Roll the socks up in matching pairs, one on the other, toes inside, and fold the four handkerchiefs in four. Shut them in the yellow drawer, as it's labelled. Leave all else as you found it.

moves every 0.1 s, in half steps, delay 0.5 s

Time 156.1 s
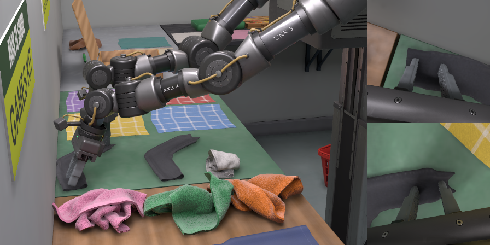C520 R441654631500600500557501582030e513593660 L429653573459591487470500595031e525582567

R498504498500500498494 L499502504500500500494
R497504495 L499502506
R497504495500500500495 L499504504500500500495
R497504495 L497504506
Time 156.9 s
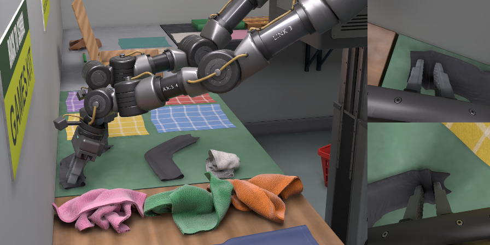C520 R441654630500600500556500583015e512591660 L429653574460591487470500595015e524581568

hold
hold
hold
R500504500500500500495 L500504502500500500495
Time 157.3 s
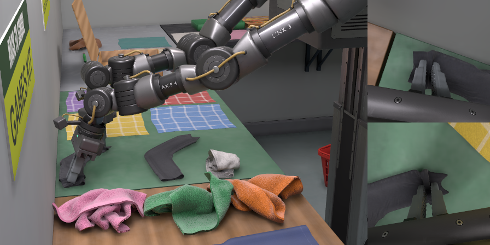C520 R440654629500600499556501583010e512591659 L429654575460591487470500595011e523579569

R498504500
hold
hold
hold
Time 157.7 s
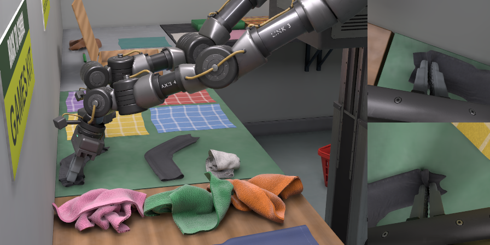C520 R440654629500600499556501583005e511590659 L429653575460591487470500595006e523579569

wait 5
R500500500 L500500502e495490503
R500488500e498484500 L500488502e495478503
R498472500e498468500 L500470500e496464501
R500454500e498454500 L500452500e500458498
R502442500e500452500 L502442498e503458496
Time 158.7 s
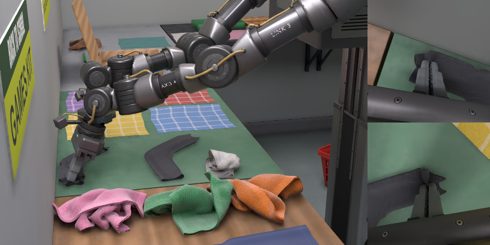C520 R440654629500600500556501583003e511590658 L428653576460591487470500595003e523579570

R502436500e500452500 L502440500e505462495
R500444502e500454500 L500444500e503460496
R500454502e498454500 L500452500e500454500
R500458500e498452500 L500456498e498450502
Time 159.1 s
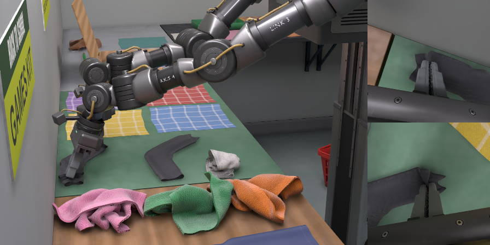C520 R439649629500600500556501583003e511584659 L428648576460591487470500595003e523573570

R500456500e498450500 L500456500e498450502
R500458500e498450500 L500458500e493444503
R502474500e498460500 L500472500e491450505
Re498480500 Le493472503
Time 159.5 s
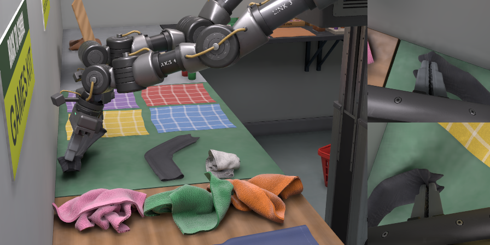C520 R440639629500600499556501583003e511577659 L428638576460591487470500595003e524567569

hold
R498500500
L500500500
hold
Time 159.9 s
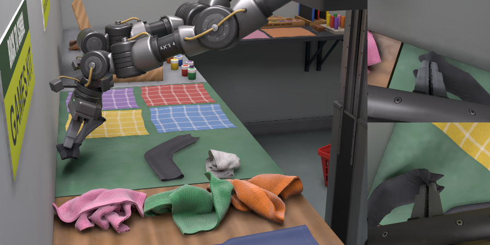C520 R440630629500600500556500583003e511565659 L428629576460591487470500595003e523554570

hold
hold
hold
R508500501 L506500501
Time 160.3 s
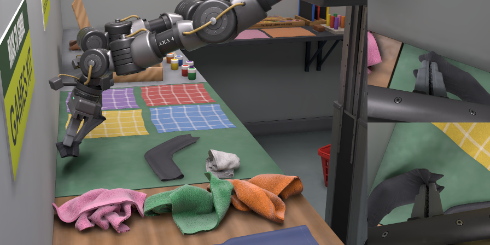C520 R439630629500600500556501583003e511565659 L428629576460591487470500595003e522553570

R516498504 L514500504
R529498508 L527500506
R541498510 L539498510
R555500512498502502500 L553500514
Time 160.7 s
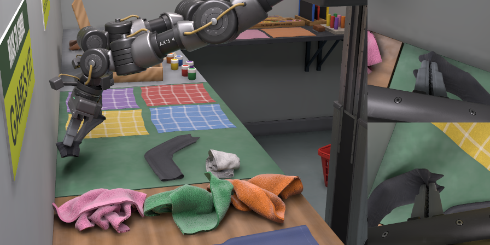C520 R439630629500600500556501583003e511565659 L428629576460591487470500595003e523553570

R562500515 L560500517500502500500
R570502518498502502500 L568500516
R576500519 L574500519
R582502520499502504500 L578502521
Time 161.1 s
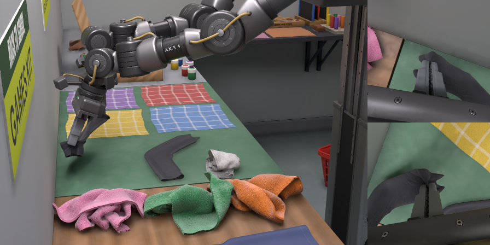C520 R443630630499600499556501583003e514568660 L432629577460591487470500595003e527559569

R584500520497502504500 L580502522500502500500
R584500518 L582500522
R582500520498502502500 L580502520
R578502519497502504500 L576504519500502498500
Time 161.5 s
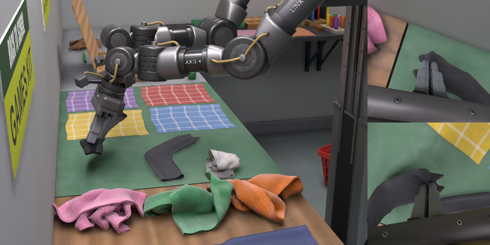C520 R456630633498600498557503582003e527579664 L444629580460591488471500596003e539573565

R574502519 L570504518
R566502516498500502500 L564502517
R559502513497502504500 L557502514
R547502511497502504500 L545502509
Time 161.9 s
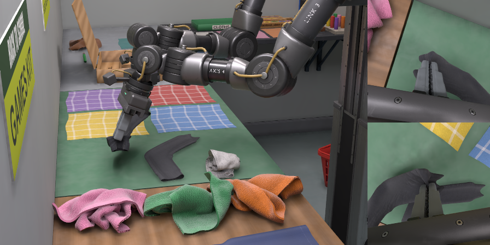C520 R475630638495600496558506581003e546590673 L463629585459591488472500596003e555584559

R537502509 L535504507500502500500
R526506504 L525508506
R518512501500500498500 L518514503
R514522500501500496500 L514522498
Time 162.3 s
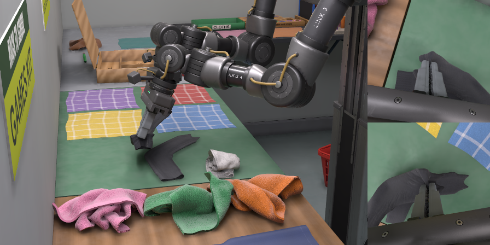C520 R488630641493600495559508581003e557594678 L475629588460591489473500596003e561587554

R514530498501500496500 L513528496
R513534496501500496500 L513534496
R511536495501500496500 L513536496
R511534495503500496500 L512534498
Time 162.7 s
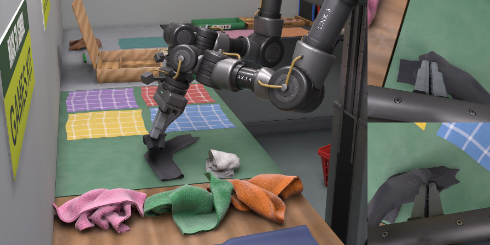C520 R495631642492599494559510580003e565595682 L482631590459591489473500596003e565588550

R511532495503500496500 L510532497
R510530497503500496500 L508528497
R510528497503500496500 L510526497
R510526497 L512526498
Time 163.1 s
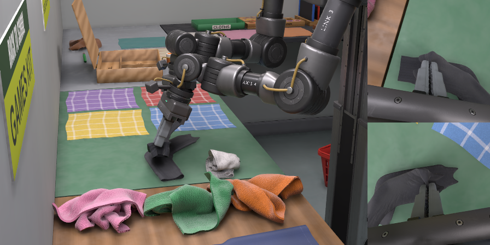C520 R498637642495600495559507580003e567595682 L485637589460591489473500596003e568589550

R510526497502500498500 L510526497
R510524497505500497500 L510524497
R510522499 L508520499
R506516499502500498500 L506516499
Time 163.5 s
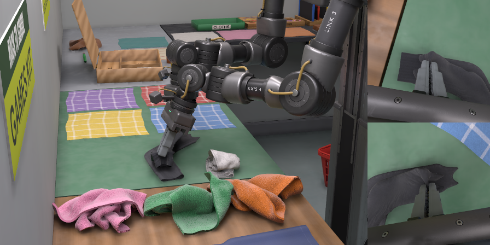C520 R500644641498600497560504580003e568595682 L487643588460591489473500596003e571591550

R504510499 L504510499
R502504498
hold
hold
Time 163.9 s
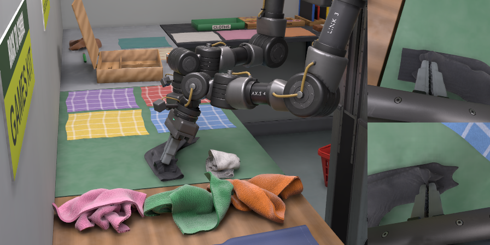C520 R502649640500600499559501580003e568595682 L489648588460591489473500596003e574591551

hold
R498504502 L500502500
R498506502 L498506500
R496510501 L498510500
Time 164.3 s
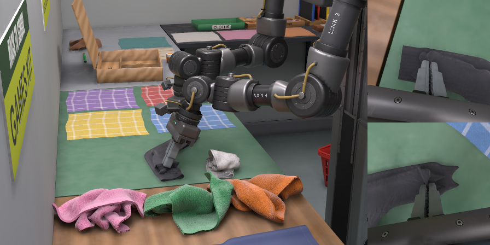C520 R503651640500600500560500580003e568595683 L490650588460591489473500596003e575592551

R496510501 L496510499
R495510503 L496510499
R495508503500500500510 L496508497500500500510
R499504506500500500506 L499504496500500500506
R501502506500500500514 L501500496500500500514
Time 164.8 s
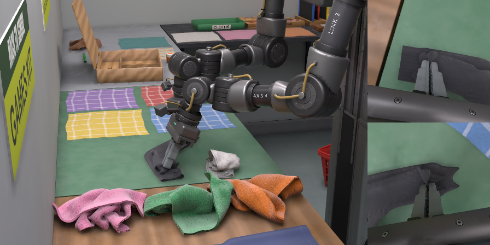C520 R502652640500600500560500580003e568595682 L489651588460591489473500596003e575592551

R505500507 L503500492
R505500509500500500517 L503500490500500500517
R507500509 L504500488
R509500509500500500509 L504500488500500500508
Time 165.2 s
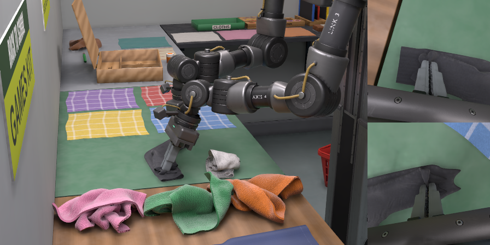C520 R501654641500600500559500580003e567595682 L489653587460591489473500596007e575592552

R509500509 L504500488
R507500509500500500509 L503500490500500500509
R505500507 L503500492
L501500494
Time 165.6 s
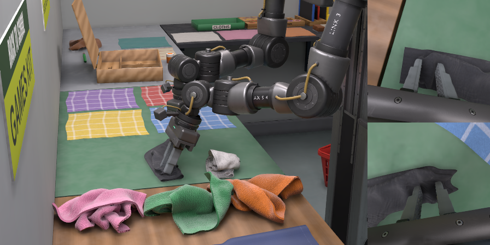C520 R502654643500600500559500580025e569596683 L489653586459591489473500596026e576592551

R502502502
R502500502
R502492502 L500492498
R502482502498498502500 L500482498
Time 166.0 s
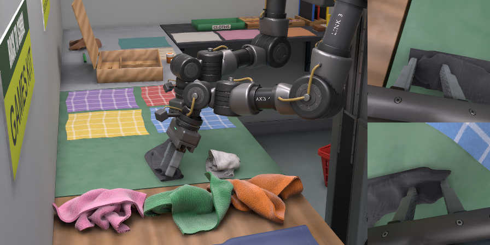C520 R504654644500600500559500580043e570596684 L490653584460591489473500596043e577592550

R502470502495498505500 L501470496
R504464503493496505500 L501464494
R502466502493496505500 L503466494
R502474502 L503474496
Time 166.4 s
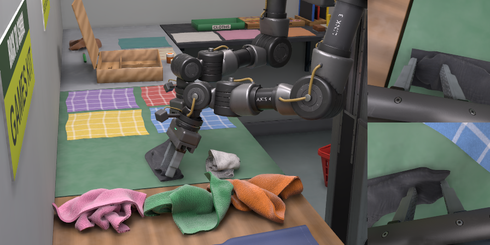C520 R504653645500600500559500580043e571596684 L490652583460591489473500596043e577592550

L500486498
R500496500
hold
hold
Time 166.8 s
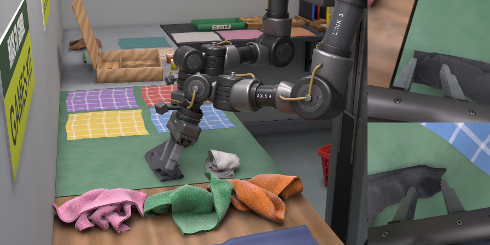C520 R505647645497600496558505582043e574596685 L490646582459591489473500596043e577592548

hold
R502504502498498502497 L501494496
R503508505495498503496 L501488492
R507516507491498505500 L504478484
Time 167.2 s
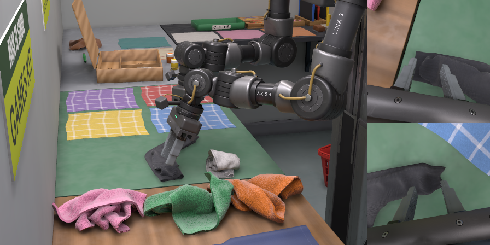C520 R505645646497600495557506582043e575596685 L490644582460591489473500596043e577592546

R509520509491498507500 L507470479
R509522507493498507500 L508464473
R505520507495498505500 L509464467
R501518504 L509470467
R502518502 L509474465
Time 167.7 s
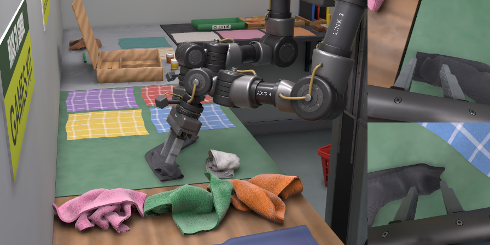C520 R505646646496600493556508582039e577596684 L490643581459591489473500596043e577592545

R500516500 L509480463
R500514500 L512484459500500498503
R500510500 L515486454501500494500
R500506500 L516486448501500492500
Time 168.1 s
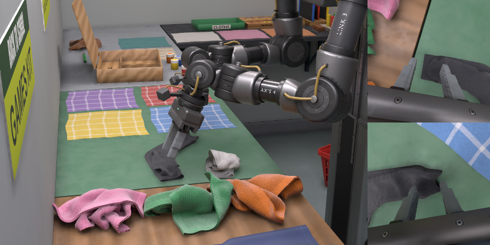C520 R506650648492599488555515582039e584595681 L492636576459591489473500596043e579591541

L516488444501502492500
R500502500498500500492 L519490438501502492500
L519490438501502490500
R498502498500500500486 L519490436502502488500
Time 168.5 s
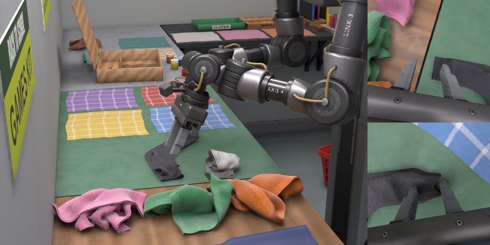C520 R506653648492599488555515582039e584595681 L494632568460591489474500596043e583592538

R497502495 L516490442502502488503
R497502495500500500492 L516492446501500490500
R497502495 L515494454501500492500
R497500493500500500495 L514496460501502492500
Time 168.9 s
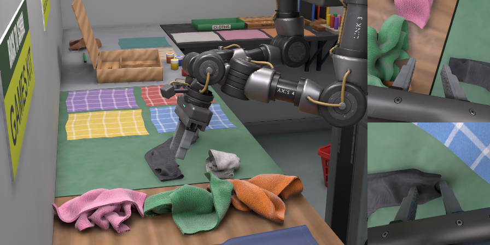C520 R507654648492599487555515582039e584595680 L498629557465593491475500597046e590594544

R495500491 L510496471501502494500
R495502493500500500496 L505498480501500496500
R495502495
R497502495500500500495 L501500496
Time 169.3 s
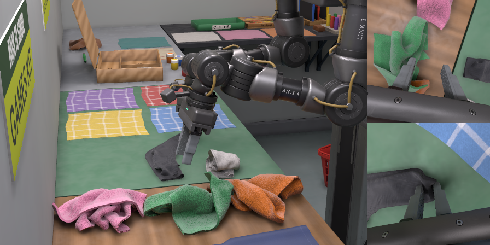C520 R506654647492599487555515582017e584595680 L501627545472596493476500597048e591595550

hold
R498502498
hold
hold
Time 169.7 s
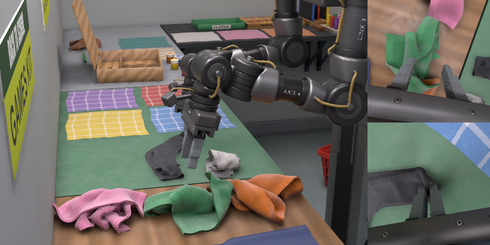C520 R505654646492599487554515582007e583595680 L504626538476597494477500597049e590595552

hold
hold
hold
hold
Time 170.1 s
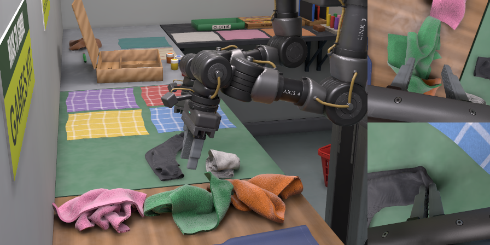C520 R505654645492599487554515582004e582595679 L504626538476597494477500597049e590595552

R498500498502500498500
R496498497505500497500
R495492495507500495500
R495488493509500493500
R494486489513500492500
R494486489514500490500
R493486491514498490500
R494486489514500490500
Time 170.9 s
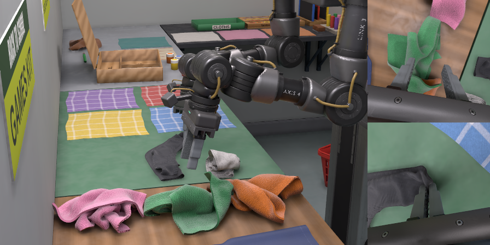C520 R504654645493599489555513583004e580596680 L504626538476597494477500597049e590595552

R492488489514500490500
R492488487514500490500
R492490487513500492500
R492490487513500492500
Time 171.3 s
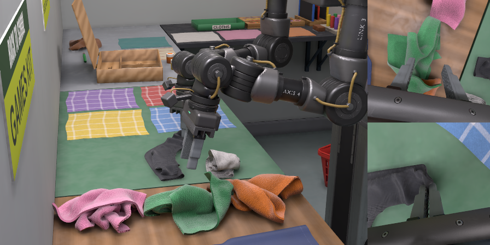C520 R503651642500600499555501584004e569596684 L504626538476597494477500597049e590595552

R492492489511500494500
R493494491507500495500
hold
hold
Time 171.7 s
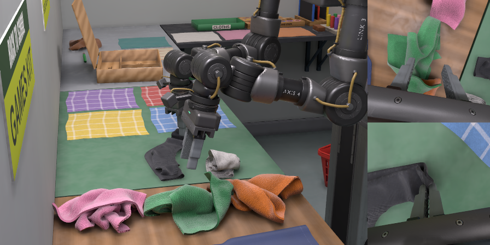C520 R502649640505600508555490583004e562595682 L504626538476597494477500597049e590595552

R502498500
hold
hold
hold
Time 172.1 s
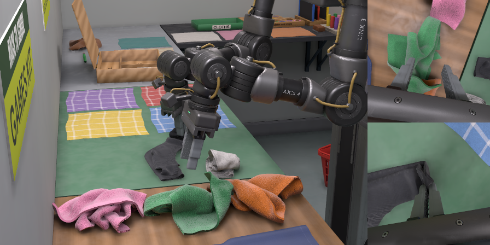C520 R500647638509599514554483582004e555593680 L504626538476597494477500597049e590595552

R498500498504500499500
R495500493507500495500
R492500489509500493500
R490500484511500494500 L500500500
R492498485511500492500
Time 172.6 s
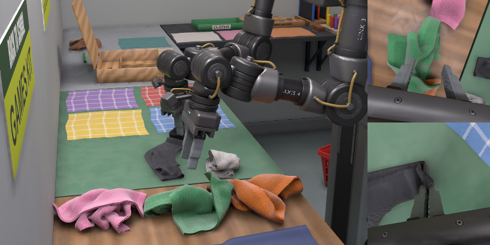C520 R500647638509599514554483582004e555593679 L504626538476597494477500597049e590595552

R492498487509500493500
R492500489507500495500
R493502491507500497500
R495504493505500497500
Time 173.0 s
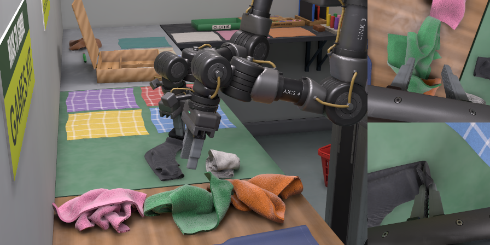C520 R499647637513597519554477581004e550592676 L504626538476597494477500597049e590595552

R495508493505500497500
R495510493
R495508493502500498500
R497508493
